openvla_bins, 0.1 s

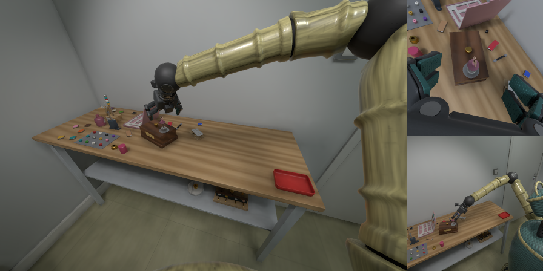R -185 -104 629, -33 33 88, 86 -27 43, 112. Head -2 35. Camera 469, 0 -82 -57

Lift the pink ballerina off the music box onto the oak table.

128 130 126 127 131 125 255 128 128
